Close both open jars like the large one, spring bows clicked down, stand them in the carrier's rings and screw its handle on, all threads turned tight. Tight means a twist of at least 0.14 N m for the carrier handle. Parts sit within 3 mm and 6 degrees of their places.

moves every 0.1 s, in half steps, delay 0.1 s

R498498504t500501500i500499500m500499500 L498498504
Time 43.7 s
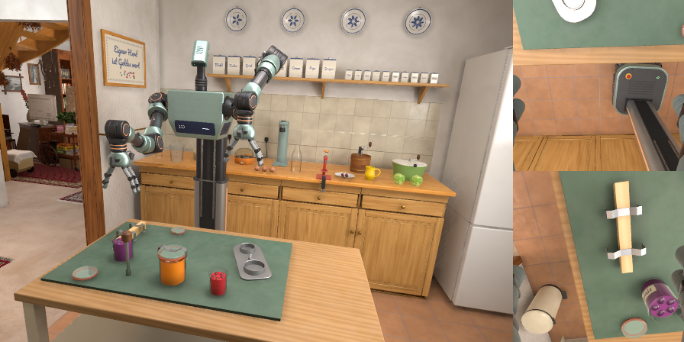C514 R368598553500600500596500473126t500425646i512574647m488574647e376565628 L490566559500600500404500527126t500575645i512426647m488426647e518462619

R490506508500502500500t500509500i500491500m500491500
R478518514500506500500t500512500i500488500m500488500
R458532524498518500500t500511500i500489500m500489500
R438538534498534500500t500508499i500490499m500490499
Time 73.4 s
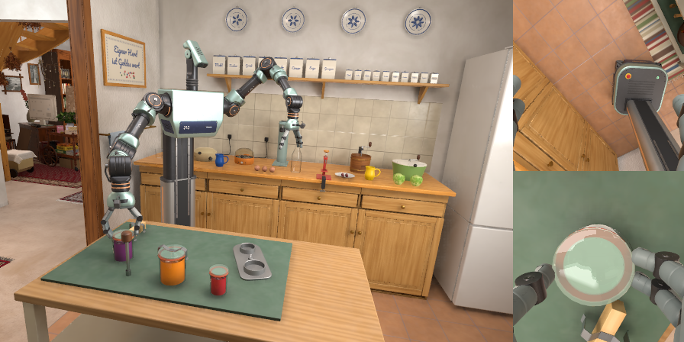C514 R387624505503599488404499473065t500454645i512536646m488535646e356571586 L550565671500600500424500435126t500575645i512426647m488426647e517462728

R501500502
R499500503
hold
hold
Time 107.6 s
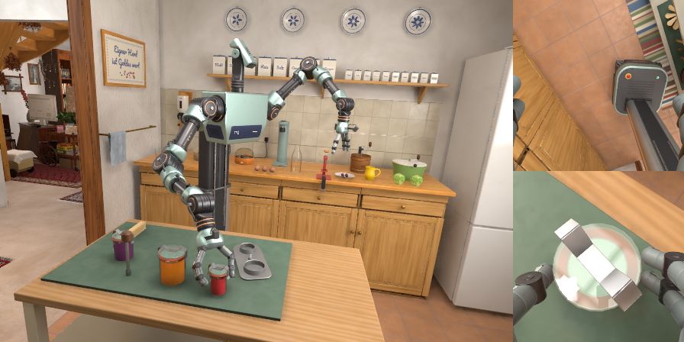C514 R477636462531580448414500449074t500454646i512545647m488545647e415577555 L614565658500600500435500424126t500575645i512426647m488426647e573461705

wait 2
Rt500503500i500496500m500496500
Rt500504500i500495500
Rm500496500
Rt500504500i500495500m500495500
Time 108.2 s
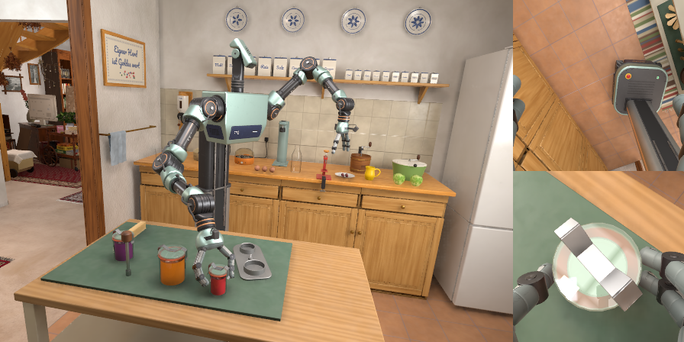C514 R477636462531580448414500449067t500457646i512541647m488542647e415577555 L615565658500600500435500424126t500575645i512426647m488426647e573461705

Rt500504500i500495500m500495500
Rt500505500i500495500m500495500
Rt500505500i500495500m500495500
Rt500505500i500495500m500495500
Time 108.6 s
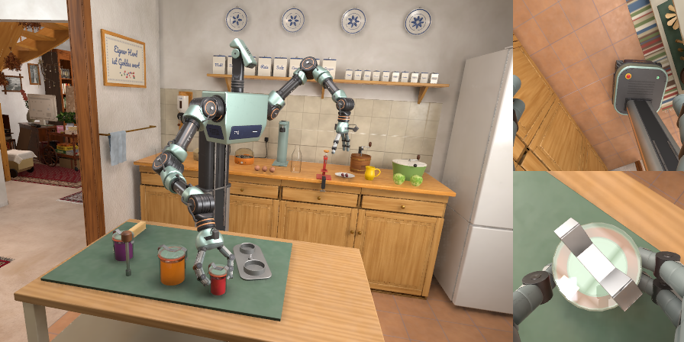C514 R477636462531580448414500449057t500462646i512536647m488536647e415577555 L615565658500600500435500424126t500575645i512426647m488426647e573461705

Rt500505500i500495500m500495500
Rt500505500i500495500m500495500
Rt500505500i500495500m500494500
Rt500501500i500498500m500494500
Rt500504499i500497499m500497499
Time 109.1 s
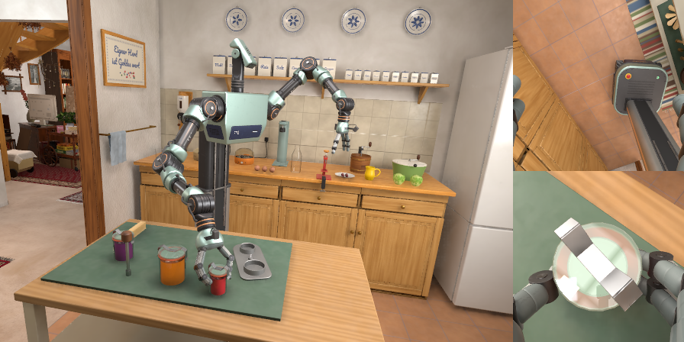C514 R477636462531580448414500449048t500466646i512531647m488531647e415577555 L615565658500600500435500424126t500575645i512426647m488426647e573461705

Rt500511497i500492498m500493498
Rt500518495i500487497m500488497
Rt500519495i500486497m500487497
R500502496t500519495m500486497
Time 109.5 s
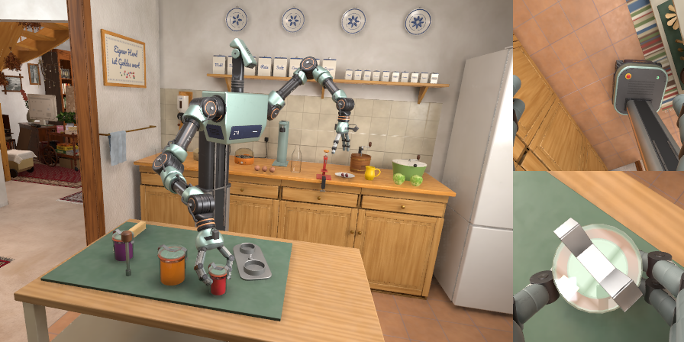C514 R477637462531580448414500449046t500467645i512530647m488530647e415577555 L615565658500600500435500424126t500575645i512426647m488426647e573461705

R500494496
R500484496
R505470502500498500500
R510460515500494500500
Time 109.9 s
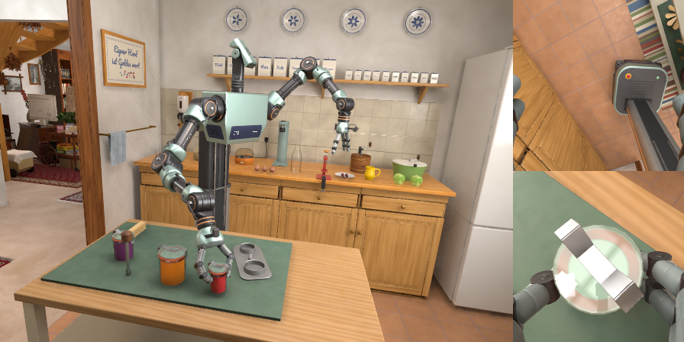C514 R477633463531580448414500449045t500468645i512530647m488530647e413575555 L614565658500600500435500424126t500575645i512426647m488426647e573461705

R519454540500488500500
R527454560501482502500
R536462576503476501500
R542470582503472501500
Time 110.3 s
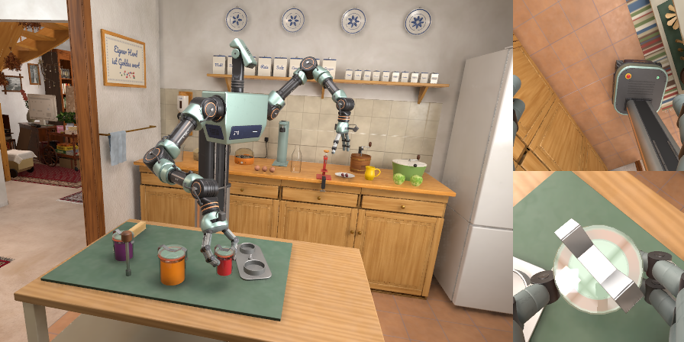C514 R482623475536580452421500439045t500468645i512530647m488530647e404570555 L614565658500600500435500424126t500575645i512426647m488426647e573461705

R543478586503466501500
R543486581503464501500
R544496583502462499500
R545502580502464499500
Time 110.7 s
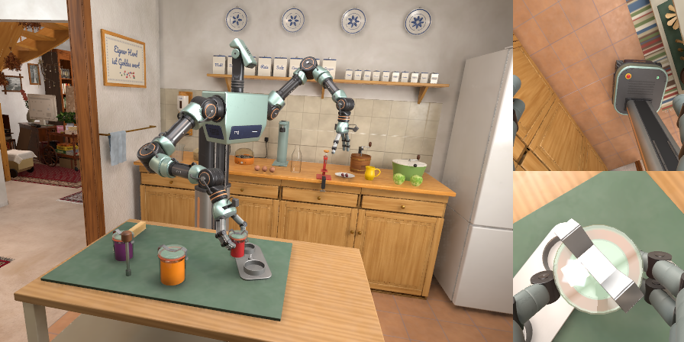C514 R492620494547581464439500421045t500468645i512530647m488530647e399568557 L615565658500600500435500424126t500575645i512426647m488426647e573461705

R544506579502472499500
R541506571502482499500
R531506556500492500500
R524506540
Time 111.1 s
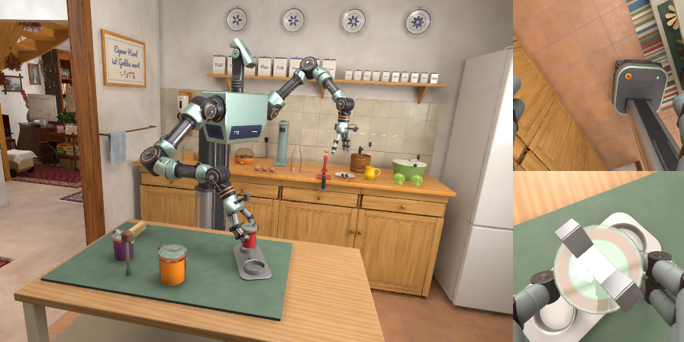C514 R500621509551581471451500413045t500468645i512530647m488530647e401575563 L615565658500600500435500424126t500575645i512426647m488426647e573461705

R513504518
R504502503
R500502496
hold
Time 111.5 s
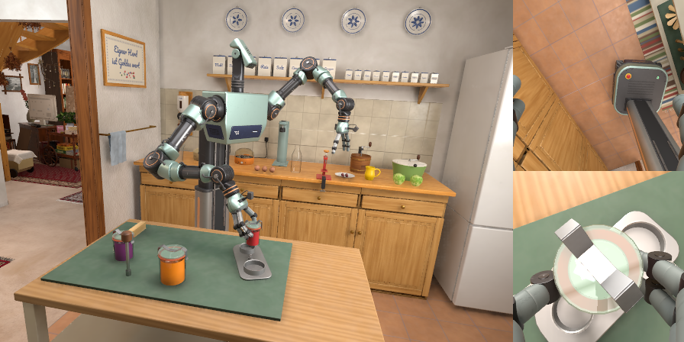C514 R502621512551581471451500413045t500468645i512530647m488530647e402577565 L615565658500600500435500424126t500575645i512426647m488426647e573461705

R499502498
R498508510
R493514523
R488518539
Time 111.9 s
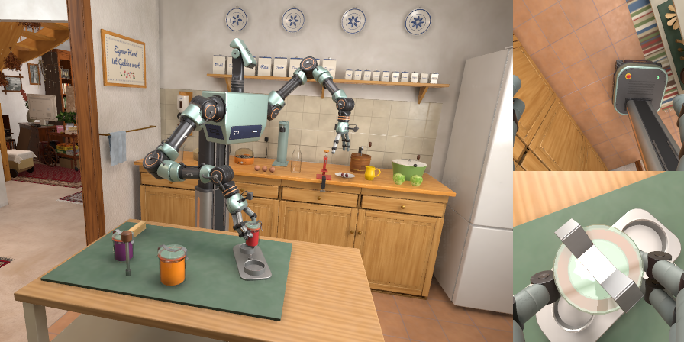C514 R501622515551581471451500413045t500468645i512530647m488530647e401578567 L615565658500600500435500424126t500575645i512426647m488426647e573461705

R482522551
R483528553
R488534544
R492538524
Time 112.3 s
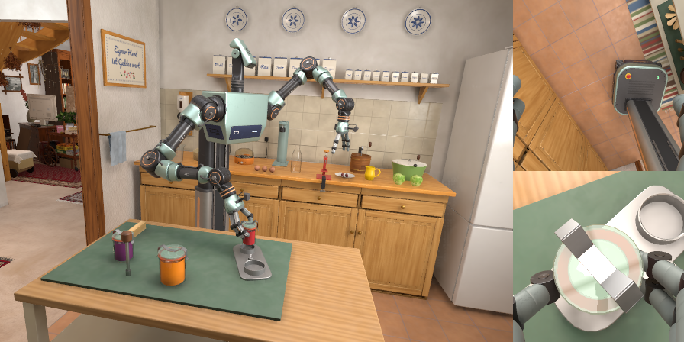C514 R498628526552581471451500413045t500468645i512530647m488530647e396579575 L614565658500600500435500424126t500575645i512426647m488426647e573461705

R498538505
R501534497
R500526496
R498516496
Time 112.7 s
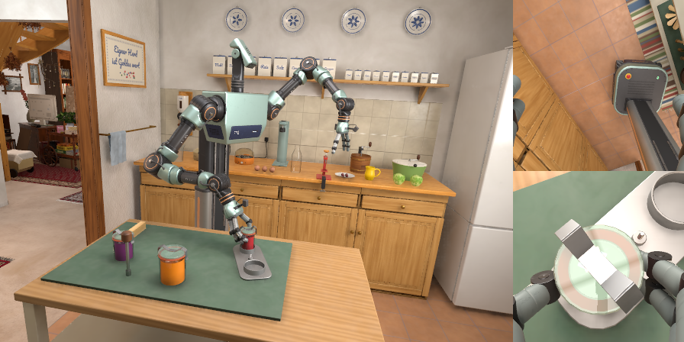C514 R498634527551581471451500413045t500468645i512530647m488530647e398582580 L615565658500600500435500424126t500575645i512426647m488426647e573461704

R499508498
R499506498
hold
hold
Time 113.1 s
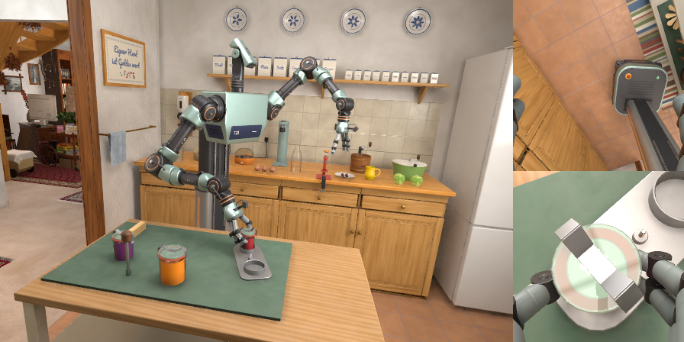C514 R498635527552581471451500413045t500468645i512530647m488530647e398583580 L614565658500600500435500424126t500575645i512426647m488426647e573461704

Rt500513497i500489497m500489497
Rt500505499i500496499m500496499
Rt500499500i500501500m500501500
Rt500498500i500502500m500502500
Rt500497500i500503500m500503500
R501502497t500496500i500504500m500504500
R501496497t500487500i500512500m500512500
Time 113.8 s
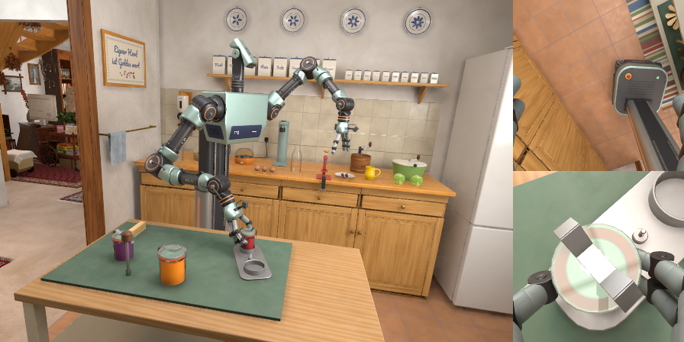C514 R497635527551581471451500413051t500465645i512533647m488533647e398583580 L615565658500600500435500424126t500575645i512426647m488426647e573461704

R501488497t500482500i500519500m500519500
R501476497t500485500
R502464495
R512450488500496500500
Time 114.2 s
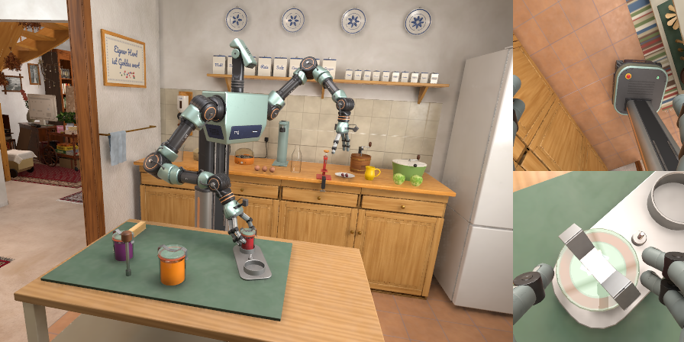C514 R498631527551581471451500413084t500448645i512550647m488550647e396580577 L615565658500600500435500424126t500575645i512426647m488426647e573461704

R526446481500492500500
R539450475500490500500
R546456471499490498500
R540466476499492498500 L502502495
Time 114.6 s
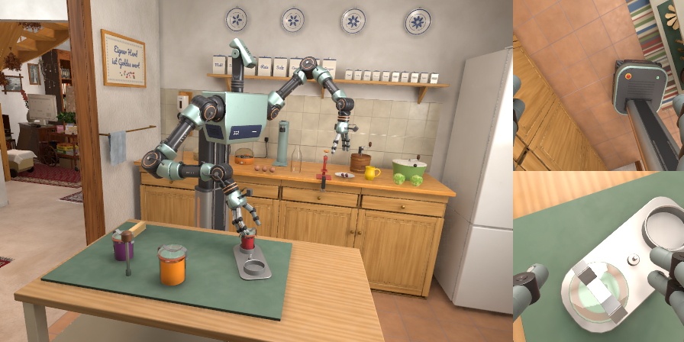C514 R502620524553581473455500411088t500447645i512552647m488552647e400579570 L614565658500600500435500424126t500575645i512426647m488426647e573461704

R529476482
R514488489500498500500
hold
R498502496
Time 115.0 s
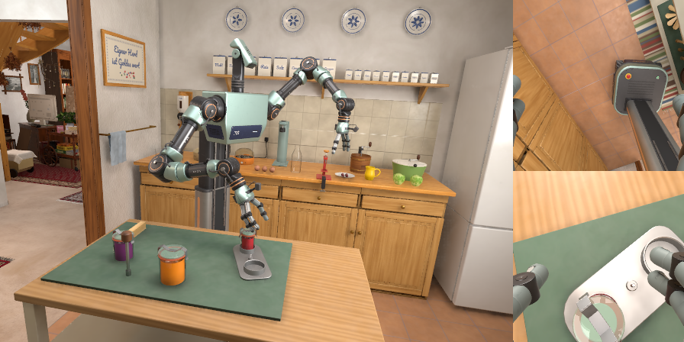C514 R509614521554580475458500409088t500447645i512552647m488552647e407582568 L615565658500600500435500424126t500575645i512426647m488426647e573461704

hold
B500500499
B498498493
B494495481
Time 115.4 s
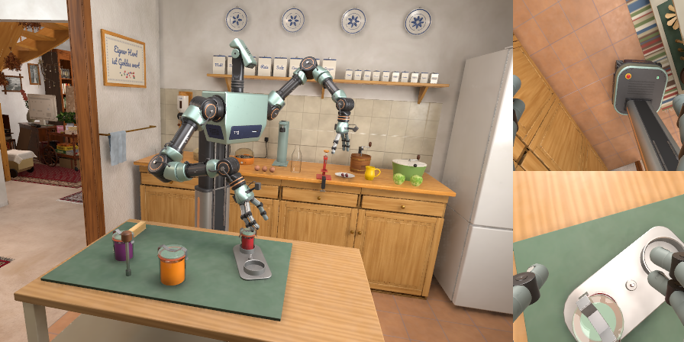C514 R508614521554580475458500409088t500447645i512552647m488552647e406582568 L614565658500600500435500424126t500575645i512426647m488426647e573461704

B489492467
B485489454
B481487443
B478485434
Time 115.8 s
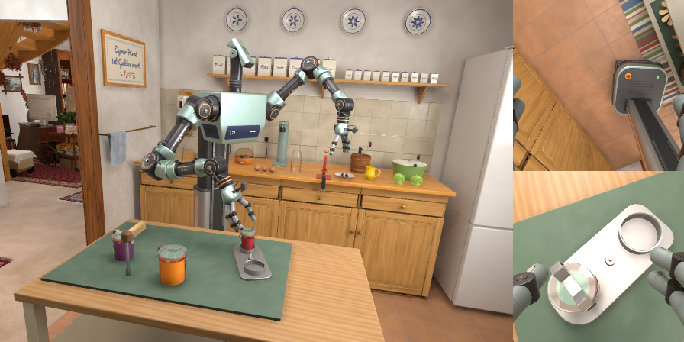C514 R487614517551580469448500414088t500447645i512552647m488552647e387581577 L607565642500600500427500432126t500575645i512426647m488426647e570460691

B475483427
B474482424
B474483422
B475484426
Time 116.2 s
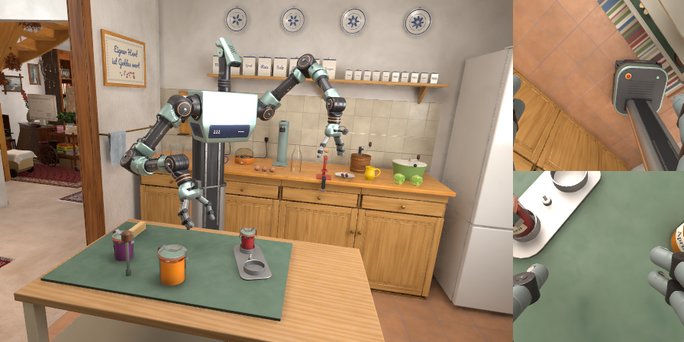C514 R443614518543580459431500427088t500447645i512552647m488552647e357581599 L587565614500600500414500449126t500575645i512426647m488426647e561460670

B477484430
B479485436
B482488444
B486491458
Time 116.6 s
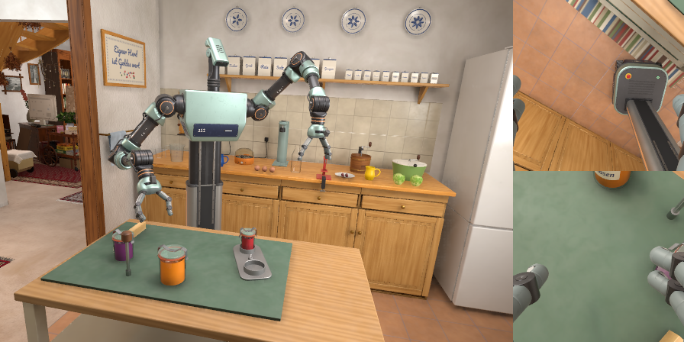C514 R403614528535580451418500442088t500447645i512552647m488552647e337582622 L564565593500600500406500467126t500575645i512426647m488426647e550461653

B491493471
B496496486
hold
hold
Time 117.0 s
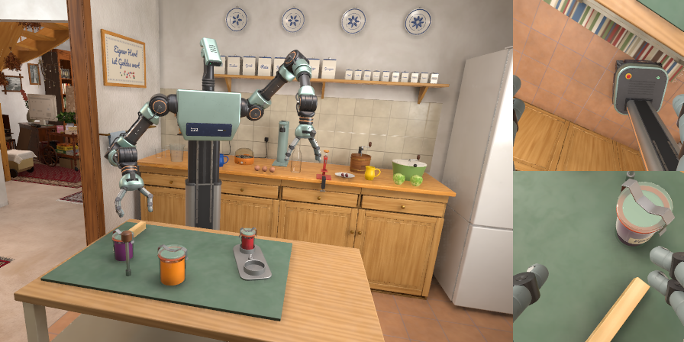C514 R389614533531580448414500449088t500447645i512552647m488552647e332582629 L554565587500600500403500474126t500575645i512426647m488426647e547461648

hold
hold
hold
R492502482
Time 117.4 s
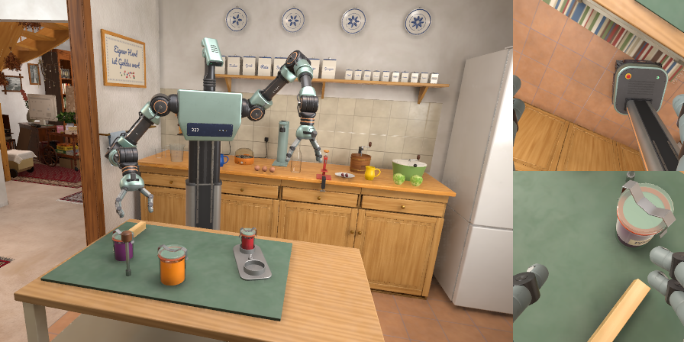C514 R390614533531580448414500449088t500447645i512552647m488552647e332581629 L555565587500600500403500474126t500575645i512426647m488426647e547460649

R490502457
R485500434
R480500419500502500500 L501504491
R480504415
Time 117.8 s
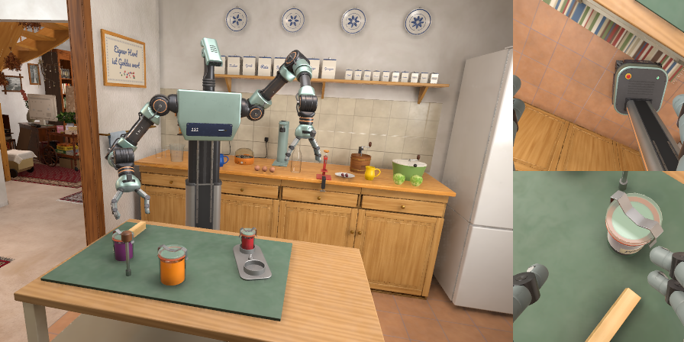C514 R388614523531580448414500449088t500447645i512552647m488552647e337583621 L555565587500600500403500474126t500575645i512426647m488426647e547461648

R484512419498502499500
R492518433
R498520455
R501514475
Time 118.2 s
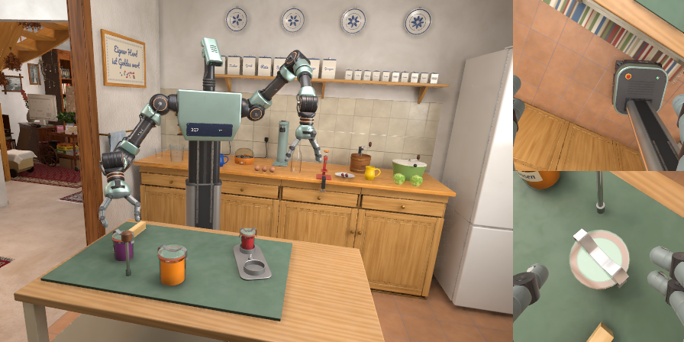C514 R386616508531580448414500449088t500447645i512552647m488552647e346585612 L555565586500600500403500474126t500575645i512426647m488426647e547461649

hold
hold
hold
hold
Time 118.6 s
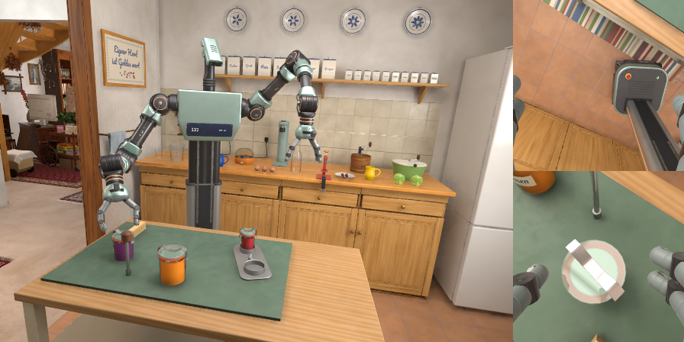C514 R386617507531579447414500450088t500447645i512552647m488552647e347585611 L555565587500600500403500474126t500575645i512426647m488426647e547461649

hold
R497502498
hold
hold
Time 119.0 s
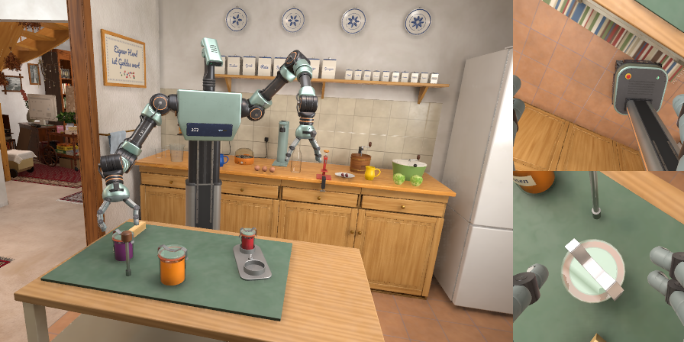C514 R385617507531579447414500450088t500447645i512552647m488552647e346585611 L555565587500600500403500474126t500575645i512426647m488426647e547461649

R498504496
hold
R499506495
R503516495
R507530495
R510548494
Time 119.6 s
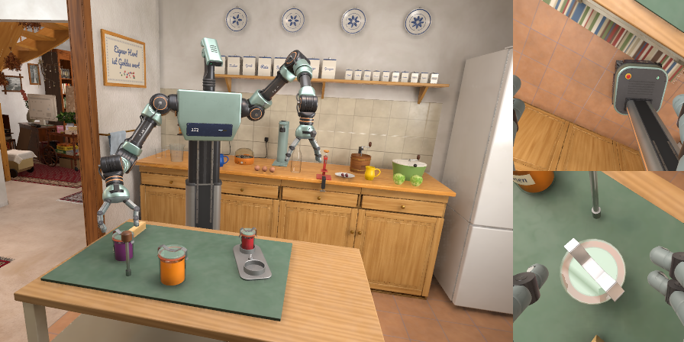C514 R386619506530579447414500450088t500447645i512552647m488552647e348586612 L555565587500600500403500474126t500575645i512426647m488426647e547461649

R511558493
R506554494
R500546496
R497534498
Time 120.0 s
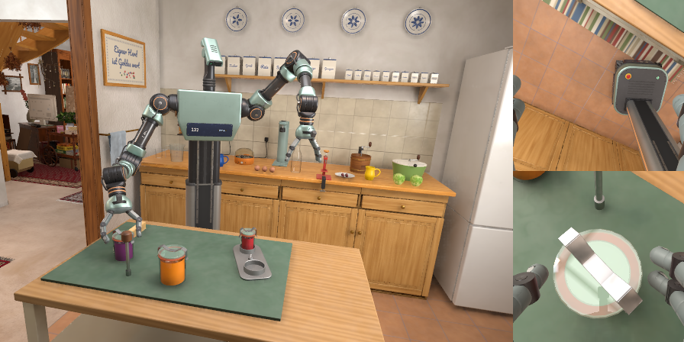C514 R388629506531579448414500450088t500447645i512552647m488552647e352589612 L555565587500600500403500474126t500575645i512426647m488426647e547461649

R497526498
R499518497
R499512497
hold
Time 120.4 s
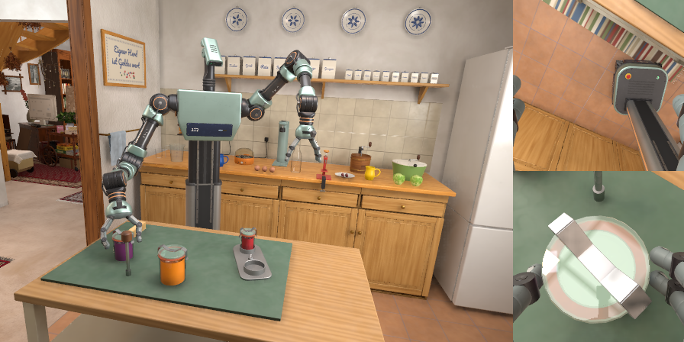C514 R388633506531579447414500450088t500447645i512552647m488552647e354589613 L555565587500600500403500474126t500575645i512426647m488426647e547460649

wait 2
Rt500508500i500495500m500495500
hold
Ri500495500m500495500
Rt500502500i500495500m500495500
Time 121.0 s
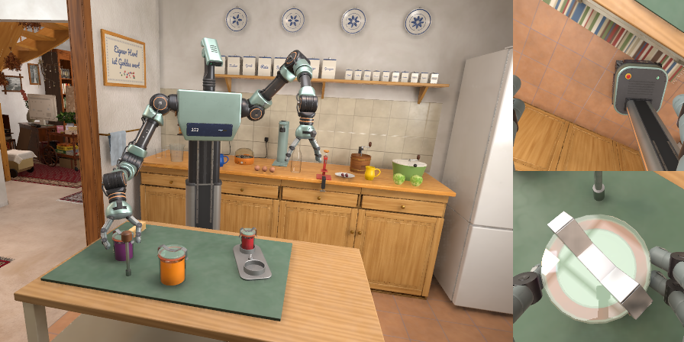C514 R388633506531579447414500450078t500453645i512548647m488548647e354589613 L555565587500600500403500474126t500575645i512426647m488426647e547461649

Ri500495500m500495500
Ri500495500m500495500
Rt500501500i500495500m500495500
Rt500503500i500495500m500495500
Rt500504500i500495500m500495500
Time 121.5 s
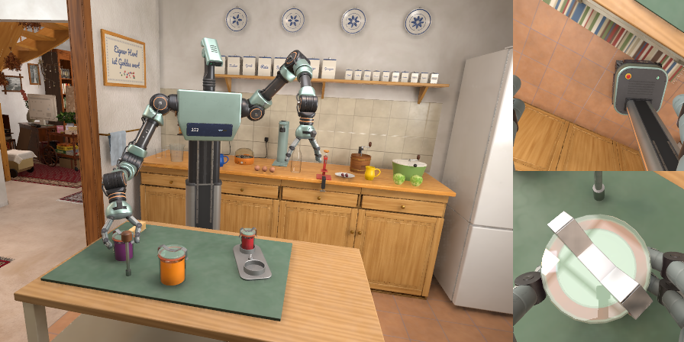C514 R388633506531579447414500450071t500454645i512542647m488542647e354589613 L555565587500600500403500474126t500575645i512426647m488426647e547461649

Rt500505500i500495500m500495500
Rt500505500i500495500m500495500
Rt500505500i500499500m500495500
Rt500501500i500501500m500501500
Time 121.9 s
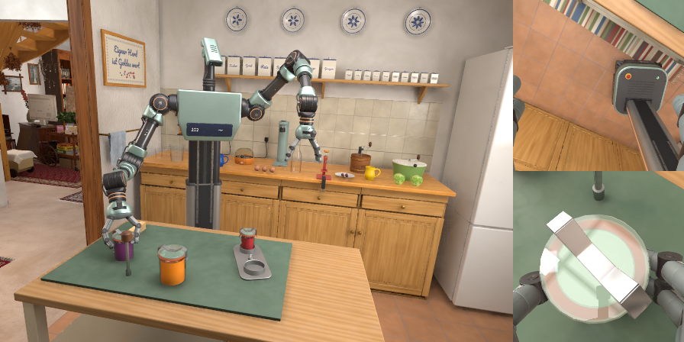C514 R388633506531579447414500450061t500459646i512538647m488537647e354589613 L555565587500600500403500474126t500575645i512426647m488426647e547461649

Rt500506499i500495499m500496499
Rt500513498i500489498m500490498
Rt500519497i500485498m500485498
R498500496m500486498
R499492497t500519497i500485498m500485498
R502482497
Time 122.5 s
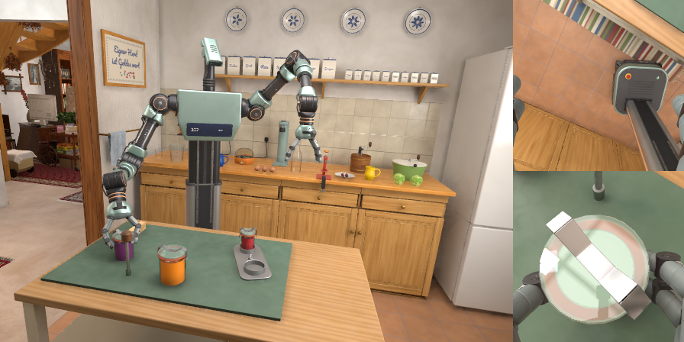C514 R388633506530580448414500450058t500461645i512537647m488536646e354589613 L555565586500600500403500474126t500575645i512426647m488426647e547461649

R508468498500498500500
R522462501500494500500
R540458507500488500500
R557462510503482499500
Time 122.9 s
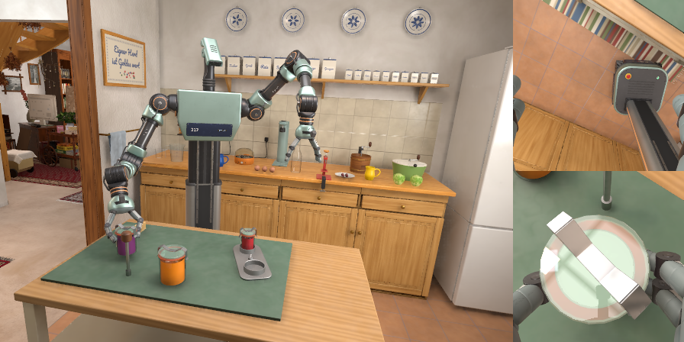C514 R393626507533580449416500446058t500461645i512537647m488536647e355589612 L555565587500600500403500474126t500575645i512426647m488426647e547461649

R568466510503478499500
R570474511502478501500
R567478511502480501500
R557484510502486501500
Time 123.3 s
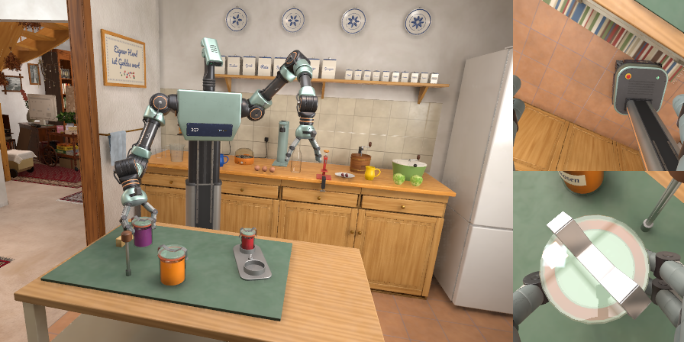C514 R407620510539581456425500434058t500461645i512537647m488536647e364591609 L555565586500600500403500474126t500575645i512426647m488426647e547461649

R544486507
R525494505
hold
R498500499
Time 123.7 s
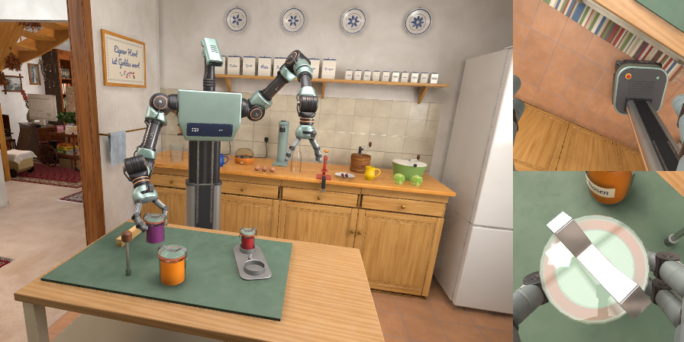C514 R414618511540581457427500432058t500461645i512537647m488536647e369592609 L555565587500600500403500474126t500575645i512426647m488426647e547460649

hold
hold
R499500497
hold
R501500498
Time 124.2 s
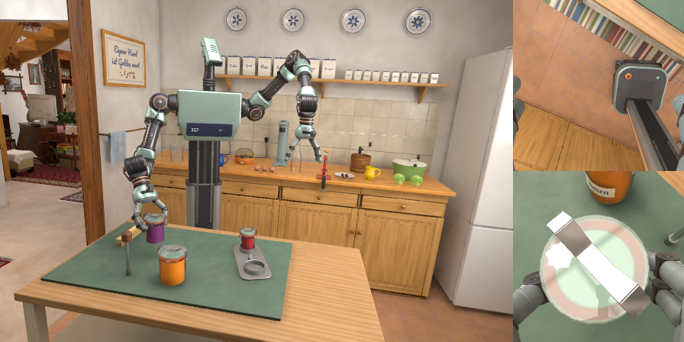C514 R414618511540581457427500432058t500461645i512537647m488536647e369592609 L555565586500600500403500474126t500575645i512426647m488426647e547460649

R501500498
hold
hold
hold
B502503504
